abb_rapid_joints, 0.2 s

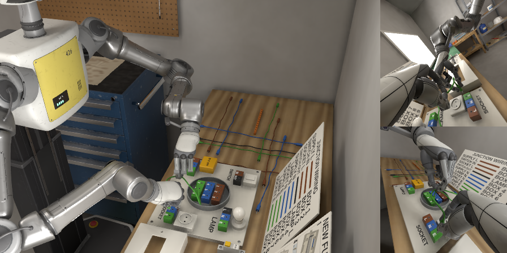R joints 25 48 -45 124 50 -57 32, 520 -108 88, -18 28 -94, 80 60 2, 0, tips 17 39 134, 18 59 135, 7 49 68, -11 46 60. L joints 42 40 -58 118 60 -42 -3, 537 -37 140, 7 -33 -94, -20 92 -34, 0, tips 19 -46 123, 22 -58 124, 7 -49 68, -11 -47 60. Torso joints 795. Base. Camera 912 -895 966, -30 77 -56, 94 35 -3
T_ROB_R: MoveAbsJ [25.5,47.6,-45.4,123.5,50.0,-56.6,32.3], vmax, fine, tool0;
T_ROB_R: g_MoveTo 0.0;
T_ROB_R: Set_thumb [16.6,38.5,133.8];
T_ROB_R: Set_index [18.2,59.1,135.3];
T_ROB_R: Set_middle [6.7,48.5,67.8];
T_ROB_R: Set_ring [-11.0,46.4,60.1];
T_ROB_L: MoveAbsJ [42.4,39.8,-57.7,118.2,60.4,-41.9,-3.4], vmax, fine, tool0;
T_ROB_L: g_MoveTo 0.0;
T_ROB_L: Set_thumb [18.9,-46.3,122.8];
T_ROB_L: Set_index [21.6,-58.4,124.1];
T_ROB_L: Set_middle [6.7,-48.6,67.8];
T_ROB_L: Set_ring [-11.2,-46.8,60.3];
Set_torso [794.8];
Set_base [0.0,0.0,0.0];

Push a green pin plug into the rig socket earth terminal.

T_ROB_R: MoveAbsJ [25.4,47.5,-45.5,123.4,49.8,-56.6,32.3], vmax, fine, tool0;
T_ROB_R: Set_thumb [21.2,75.7,115.4];
T_ROB_R: Set_index [24.7,23.2,114.3];
T_ROB_R: Set_middle [6.7,48.5,67.7];
T_ROB_R: Set_ring [-11.0,46.1,59.9];
T_ROB_L: MoveAbsJ [42.3,39.7,-57.8,118.1,60.2,-41.8,-3.5], vmax, fine, tool0;
T_ROB_L: Set_thumb [20.5,-62.6,115.1];
T_ROB_L: Set_index [22.0,-43.4,115.6];
T_ROB_L: Set_middle [6.7,-48.1,67.5];
T_ROB_L: Set_ring [-11.2,-46.9,60.3];
